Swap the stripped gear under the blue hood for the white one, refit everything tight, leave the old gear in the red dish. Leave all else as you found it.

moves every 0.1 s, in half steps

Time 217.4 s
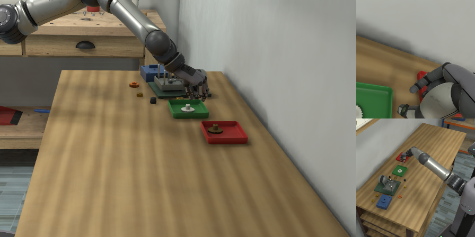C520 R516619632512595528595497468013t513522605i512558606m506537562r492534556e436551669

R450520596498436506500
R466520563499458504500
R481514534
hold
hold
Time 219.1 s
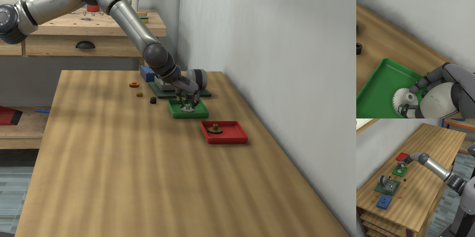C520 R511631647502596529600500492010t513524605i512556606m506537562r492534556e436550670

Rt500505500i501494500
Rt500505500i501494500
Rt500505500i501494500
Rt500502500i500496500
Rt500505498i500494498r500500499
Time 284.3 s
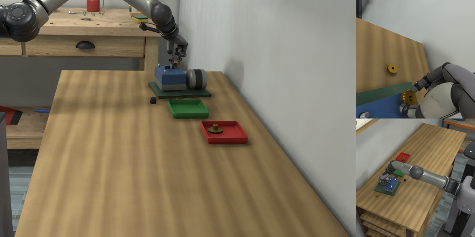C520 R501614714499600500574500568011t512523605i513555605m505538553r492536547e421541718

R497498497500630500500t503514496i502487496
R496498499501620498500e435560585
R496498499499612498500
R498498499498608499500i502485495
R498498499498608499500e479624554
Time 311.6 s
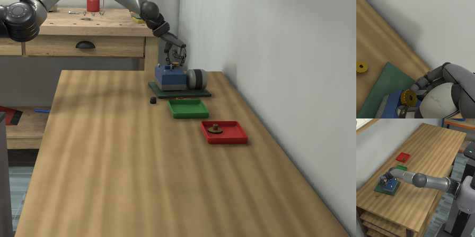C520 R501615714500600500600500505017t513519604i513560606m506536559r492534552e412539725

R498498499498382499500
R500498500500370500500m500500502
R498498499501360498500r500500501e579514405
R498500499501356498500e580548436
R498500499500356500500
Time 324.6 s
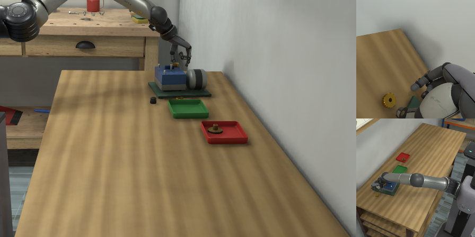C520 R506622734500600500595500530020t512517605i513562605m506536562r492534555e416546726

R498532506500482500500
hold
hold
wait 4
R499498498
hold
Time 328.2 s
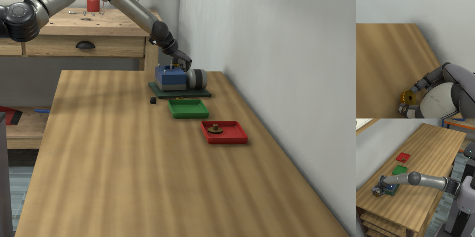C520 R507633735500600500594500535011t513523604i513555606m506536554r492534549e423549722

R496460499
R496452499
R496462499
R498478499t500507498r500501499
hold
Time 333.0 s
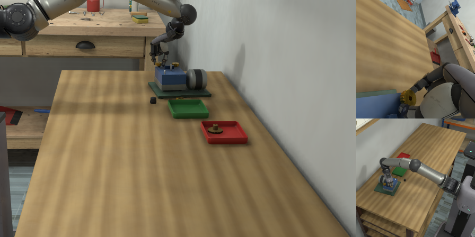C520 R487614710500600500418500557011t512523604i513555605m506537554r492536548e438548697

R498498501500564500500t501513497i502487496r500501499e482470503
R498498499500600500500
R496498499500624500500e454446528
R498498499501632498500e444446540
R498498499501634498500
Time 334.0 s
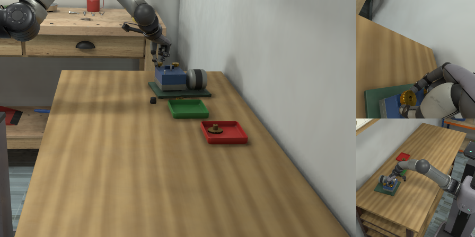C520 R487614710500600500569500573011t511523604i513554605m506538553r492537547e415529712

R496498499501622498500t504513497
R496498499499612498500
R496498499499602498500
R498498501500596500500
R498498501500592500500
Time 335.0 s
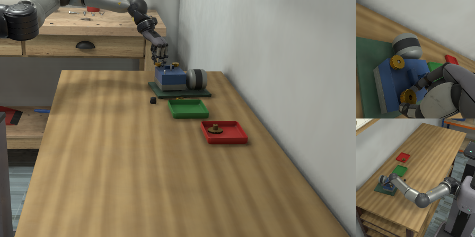C520 R487614710500600500569501427010t512524604i513556605m506538553r492537547e396566744

R498498499500634500500e574572483
R498498499500636500500
R498498499500634500500
R498498499500626500500
R496498499500588500500
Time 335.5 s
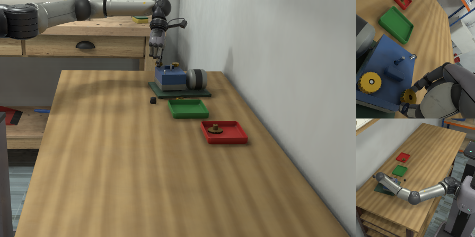C520 R487614710501600500476500403010t513524604i513556605m506538553r492537547e415574737

R496498499500546500500
hold
hold
hold
R498498499500494500500t500509498i501489497
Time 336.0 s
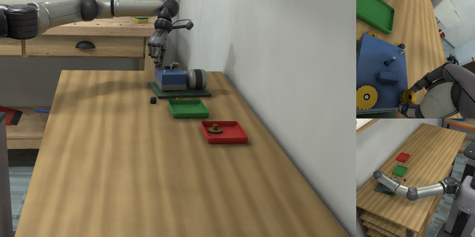C520 R486614710501600500457500410011t513524604i513555605m506538553r492537547e420574734

R498498499500482500500t500503499i500496499
R498498501500444500500t500499500i500501500
R498498501500406500500t500498500i500502500
R498498501500378500500t500497500i501503500
R496498499498366499500t500496500i501503500e402472541
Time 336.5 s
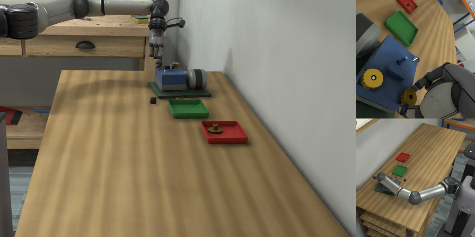C520 R487615710500600501503501400015t513522605i512559606m506538553r492537547e409572740

R498498499498364499500
R499496498498364499500e431422508
R497496497499372498500m500499501r500499501
R497496495499380498500m500499504r500499504
R497496497499392498500t499499500m500500505
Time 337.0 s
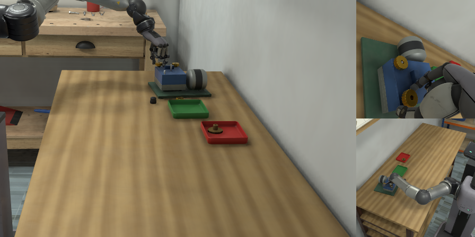C520 R486614711500600501586501448018t513519605i513561606m506537554r492536548e396553741

R497496495499404498500m499500505r500499505e544330373
R499498498499410498500m499500505r500499504
R497498497498414499500m500499504r500499504e573378313
R496500499498410499500m500499503r500499503e572418317
R496500499498408499500m500500502e558464371
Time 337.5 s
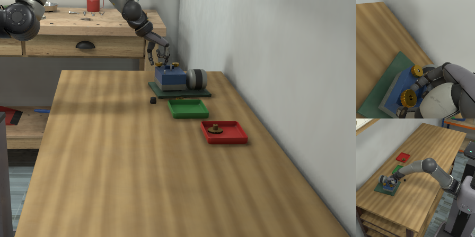C520 R486614710500600500599500515018t513518605i513561606m505537561r492534555e408522706

R498500501498398499500m500500501e546500437
R501498502499384498500e544528499
R499498502498372499500e553550533
R500498500500366500500e564564538
R496498499500364500500e572566511
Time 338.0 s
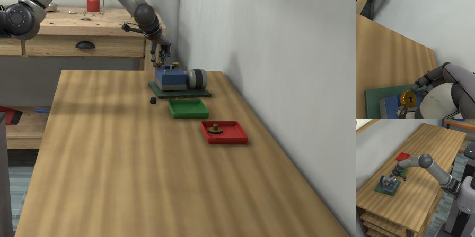C520 R487614710501600499552500586019t513518605i513561606m505537562r492534555e419527702

R497498497499364502500
R497498497499366502500e569568487
R497498497499366502500
R496500501499366502500e559574493
R496500501499366502500
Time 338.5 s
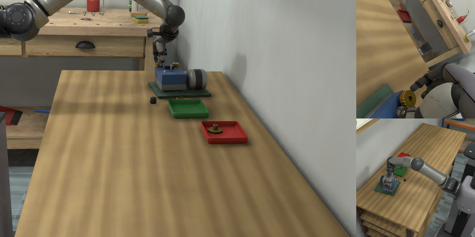C520 R486614710501600499453501588019t513518605i513561606m505537562r492534555e433541700

R498498499500392500500
R498496499500434500500
hold
R498498499
hold
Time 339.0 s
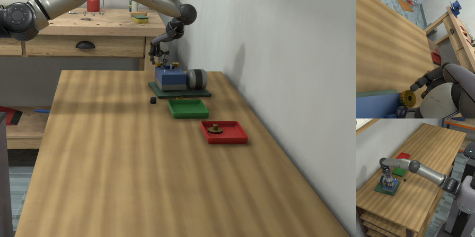C520 R486614710500600499416501555018t513518604i513561606m505537562r492534555e437548699

hold
R498498501500502500500t500505500i499494500
R498498501500504500500
R498498501500508500500t500505500i500494500
R498498499500516500500t500501500i500498500
R498498499500536500500t500505499i501494498r500500499
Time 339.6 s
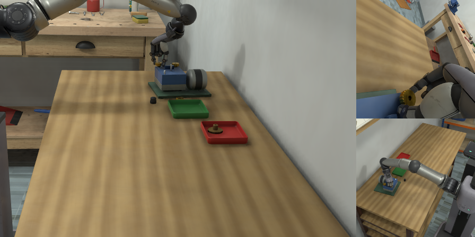C520 R487614710500600499419501559013t512521605i513556606m505537562r492534555e437548699

R496500499500558500500t501510497i502489496m500500497r500500498
R496498501500590500500t502513497i502487496r500500497
R498498499501616498500t502513497e457442510
R498496499501634498500t503513497m500500497r500500498
R498498499501640498500r500500498e436442533
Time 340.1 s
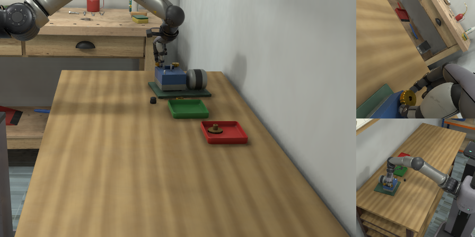C520 R487615710500600499474501597011t511522604i513554605m505537559r492534552e430538700

R498498499500642500500m500500497r500500498
R498498499500640500500
R496498499500640500500t504513497m500500497r500500498e420470564
R496498499500638500500
R496498499500634500500
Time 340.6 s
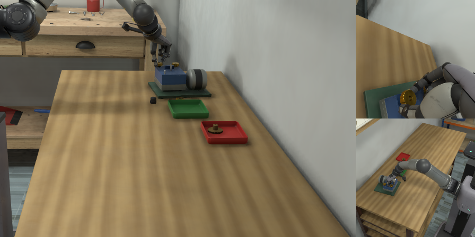C520 R487614710499600500573501568010t512523604i513555605m506537555r492534549e414529712

R496498501500628500500m500501498r500501498e422522585
R496498501499616498500
R495498503499604498500
R497498503499594498500e445596600
R497498503500592500500t503510497r500501499
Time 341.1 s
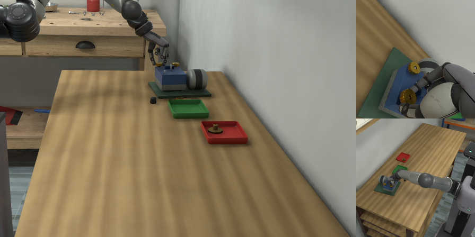C520 R486614710500600501599500488011t513524604i513556605m506538553r492535548e399538731

R497500503500596500500
R498500501500604500500e487654565
R498500501499616502500
R498500501499628502500
R498500501498638501500e570586490
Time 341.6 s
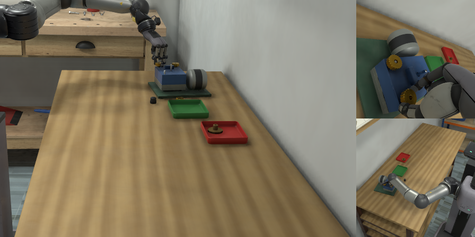C520 R486615710500600502560502420011t513524604i513556605m506538553r492536547e398568744

R498498501498642501500
R498498501498642501500e608532453
R498498499499638502500
R498498499499600502500
hold
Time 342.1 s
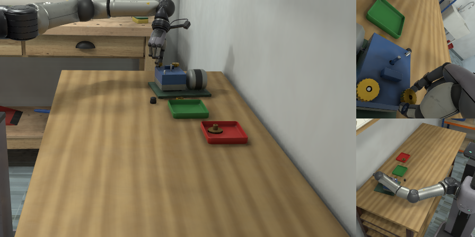C520 R487615710501600500464501407011t513524604i513556605m506538553r492536547e418574735

hold
hold
Rt502506498i501490497
Rt501504499i501494498
R498498499500496500500t500502500i500498500
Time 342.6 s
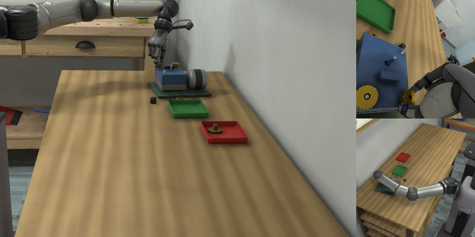C520 R486615710501600500457500410011t514523604i513556605m506538553r492536547e420574734

R498498501500486500500t500501500i500501500
R498498501500450500500t500499500i500502500
R498498499500408500500t500497500i500503500
R496498499500378500500t500496500i500503500
R496498499498368499500e401474543
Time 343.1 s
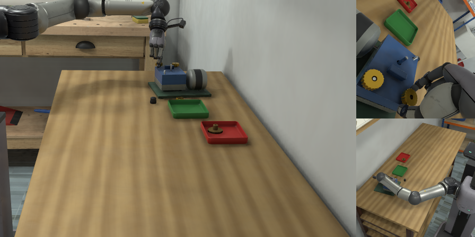C520 R487615710500600501501501400016t513520604i513560605m506538553r492536547e409573740

R496498499498364499500m500499502r500499502
R499496498498366499500m500499506r500499504
R497496497499372498500m500498506r500498506e454388486
R497496497499380498500m500499506r500499505
R497498497499390498500t499499500m500500504r500499504
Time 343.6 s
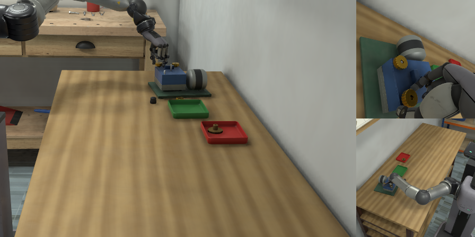C520 R486615711499600501584501446017t513519604i513561605m506536559r492534552e396554741

R499498496499400498500r500500503
R499498496499408498500e564340336
R497498497498410499500m500501501e572376317
R496498499498410499500e571418319
R496500501498408499500e559460365
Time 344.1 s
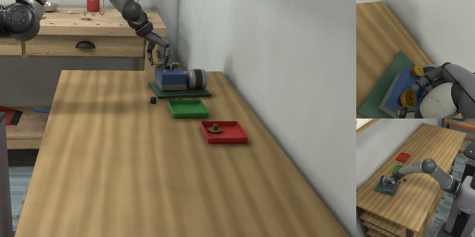C520 R486615710499600500599501515019t512518604i513561605m506537562r492534555e408522707

R498500501501398498500e547498433
R499498502501384498500e547528497
R499498502501372498500e553550533
R500496500498366499500e564562532
R498498499498364499500e570570519
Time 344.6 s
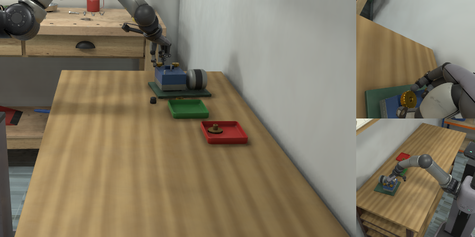C520 R487615710500600500552500586019t512518604i513561605m506537562r492534555e419527702

R496498499500364500500e572568497
R494500498499366502500
R496498499499366502500
R496498499499366502500e559568476
R498498499502366501500
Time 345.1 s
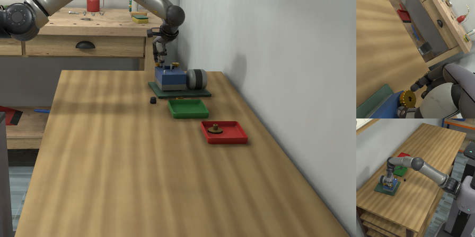C520 R486615710500600499453501588019t512518604i513561605m506537562r492534555e433541699

R498498499500390500500
R498498499500434500500
hold
hold
hold
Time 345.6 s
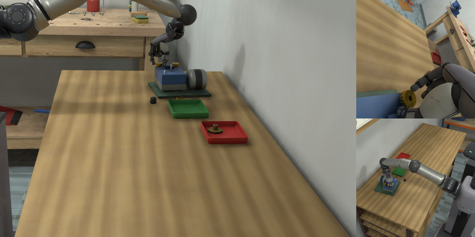C520 R486615710500600499416501555019t512518604i513561605m506537562r492534555e438548698

hold
R498498499500502500500t500505500i500495500
R498498499500504500500
R498498499500508500500i500494500
R498498501500516500500i500495500
R498498501500534500500t501503499i501496499
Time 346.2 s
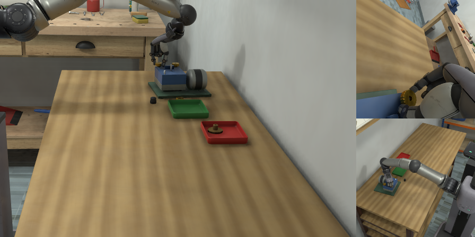C520 R486615710500600499419500559013t512521605i513556606m506537562r492534555e437548698

R498498501500558500500t501508498i501492497m500500498r500500498
R498500499500590500500t502513496i502489496m500500497
R498498501501618498500r500500497
R498498499501634498500i501489497m500500497e444434519
R498496499500640500500t502512497r500500498
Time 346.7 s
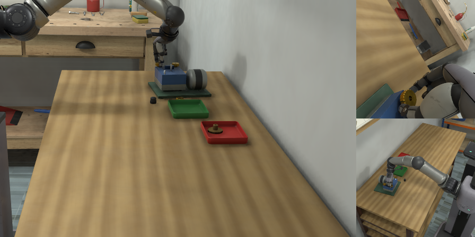C520 R487615710500600500475500597011t512522604i513554605m506537559r492534552e430537698

R498498499500640500500m500500497r500500498e430448544
R498498501500640500500r500500498
R496498499500640500500
R496498499500640500500m500500498r500500498e417484575
R496498499500634500500
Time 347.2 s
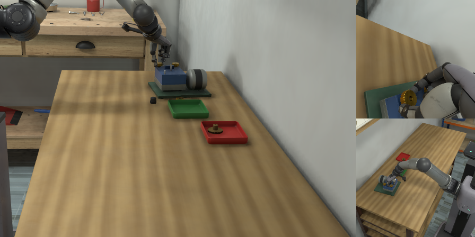C520 R487615710499600500573500568011t512523604i513555605m506537556r492534550e414528710

R496498501498628499500
R496498501498616499500m500501498r500501499e431540590
R498498501499606498500e435576606
R498498501499596498500
R498498501498596499500i502487496r500501499e451642608
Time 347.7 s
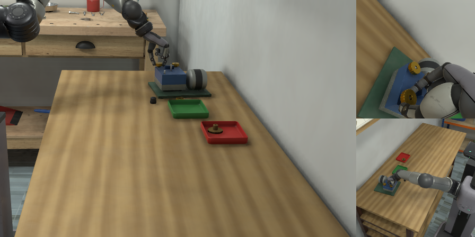C520 R487615710500600501599500487011t513524604i512556605m506538553r492535548e399538731

R498498501500600500500
R498500501500606500500
R498500501500618500500e517636534
R498498499500630500500
R498498499500640500500e575584487
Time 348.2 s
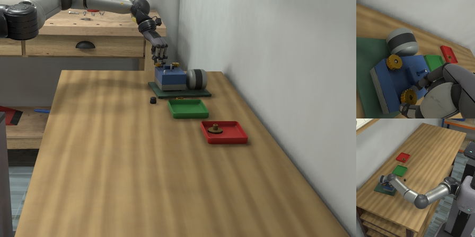C520 R487615710499600501558501418010t512524604i512556605m506538553r492536547e398569744

R498498499500642500500
R498498499500642500500
R496498499500634500500
R496498499498594499500
R496498499500548500500
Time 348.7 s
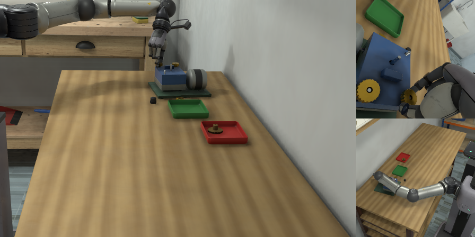C520 R487615710501600500463500407011t513524604i512556605m506538553r492536547e418574735

R496498501500516500500
hold
hold
hold
R498498499502494501500t500508498i502490497
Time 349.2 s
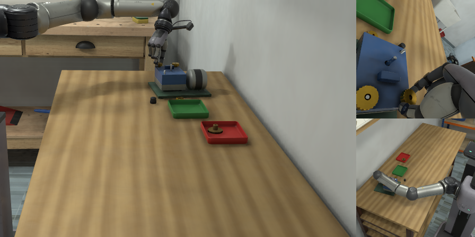C520 R487615710500600500457500410011t513524604i512555605m506538553r492536547e420574733

R498498499500482500500t500503499i501497499
R498498501500444500500t500499500i500501500
R498498501500404500500t500498500i500502500
R498498501500376500500t500497500i500503500e399488551
R498496499501366498500
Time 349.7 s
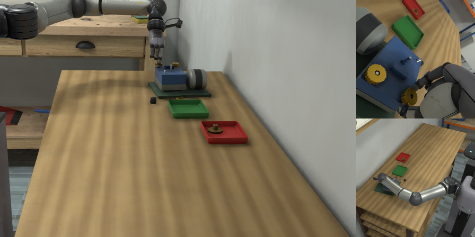C520 R487615710500600501513501401015t514521604i513560605m506538553r492536547e409572740

R499496498499364498500e412454528
R497496497499366498500
R497496497497372497500
R497496497499380498500t500499500m500499503r500499502e490354451
R499498496499392498500
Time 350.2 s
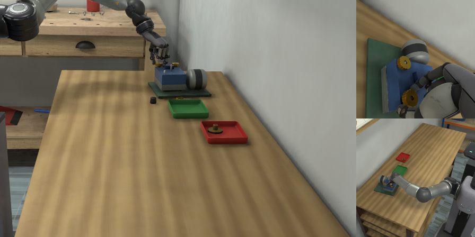C520 R487615711499600501589501455016t514520604i513560605m506537554r492535548e396553741

R499498496499402498500m500499504r500499503
R499498496499408498500t499499500i500501500m500500504r500499504
R497498497498410499500m500500505r500499505e575372307
R496498499498410499500e571418319
R496500501498408499500m499500503r500500503e555466379
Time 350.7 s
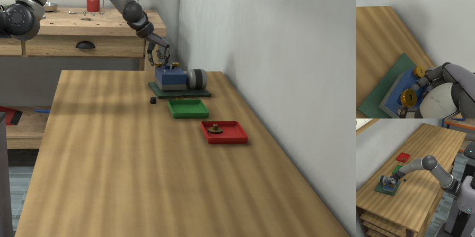C520 R486615710499600500597501523017t513519604i513561605m506537561r492533554e408522706

R498500501498398499500e546502445
R499498502501382498500e545532503
R499498502501370498500m500500501e554554535
R498496499501366498500e565562526
R498498499500364500500t500499500e571568515
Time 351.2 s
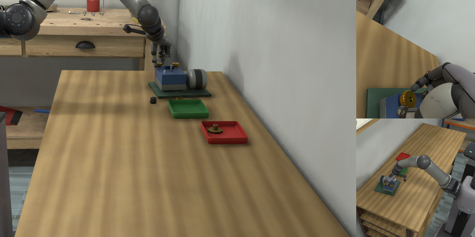C520 R487615710500600500541500591018t513519604i513561605m505537562r492534555e419528703

R496498499500364500500e573566495
R496500499499366502500
R496498499499366502500
R496498499499366502500e556570479
R496498499500366500500
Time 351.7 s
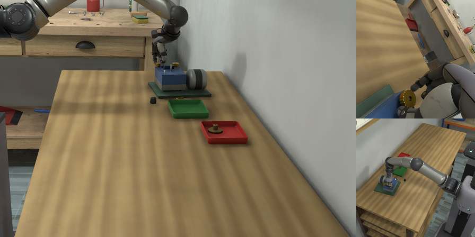C520 R486615710500600499442501582018t513518604i513561605m505537562r492534555e433541699

R498498499500396500500
R500498500500440500500
Rt499499501
hold
Rt500499501
Rt500500501
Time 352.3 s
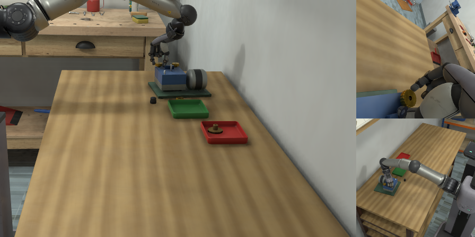C520 R487615710500600499417500556018t512518605i513561605m505537562r492534555e438549698

Rt500505500i500496500
Rt501506500
R496498499500506500500t500506499i500496500
R496498501500510500500t500501499i500496500
R496498501500528500500i500496500
R498498501500548500500t501504499i500498499
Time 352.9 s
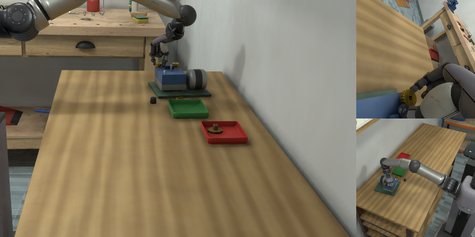C520 R487615710500600499421500561013t512521604i513556605m505537562r492534555e437548698

R498498499501578498500t502510498i501495498m500500499r500500499
R498498499501606498500t502515496i501491497m500500497r500500497
R496498501500628500500i501490497e450434512
R496496501502638501500m500500497
R498496501500642500500t503513497m500500497r500500498e433442536
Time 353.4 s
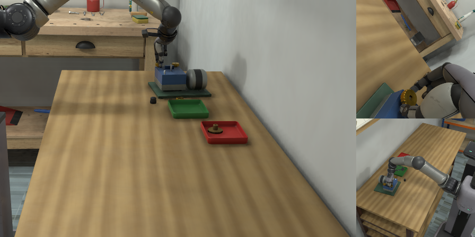C520 R487615710500600500487500599010t511523604i513555604m505537559r492534552e429536700

R498496501500642500500i501491498r500500498
R498496501500642500500t504513497m500500497r500500498e419464561
R496498501501640498500
R496498501500636500500m500500498r500500498
R496498501500630500500m500500498e420512585
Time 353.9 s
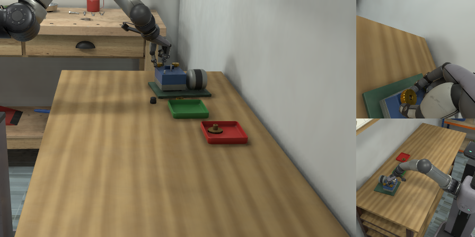C520 R487615710499600500581500559010t512524604i513556605m505537555r492534550e412528712

R497498503498622499500
R497498503499610498500t503511497i502489497m500501498r500501498e433556599
R499498504499600498500e440592609
R499498504501594498500
R499498504500596500500
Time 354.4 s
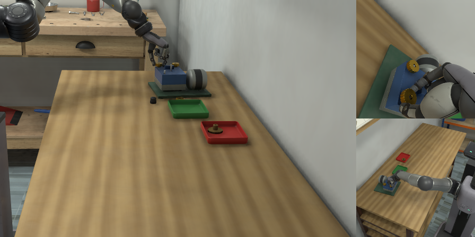C520 R486615710500600501598501480010t512524604i513556605m505538553r492535547e398541734

R499498504498600499500r499501500e475656576
R499498502498610501500
R499500502498624501500
R500500500498634499500e559602499
R498498499498640499500
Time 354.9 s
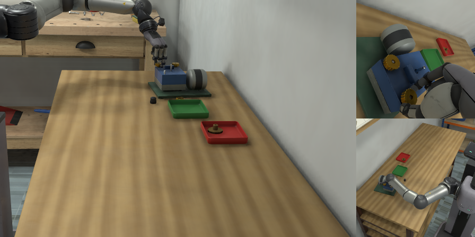C520 R487615710500600502549502413010t511525604i513556605m505538553r491536547e400570744

R498498499498642501500
R498498499499642502500
R498498499499616502500
R496498499499570502500t505511497r500501499
R496498499499530502500
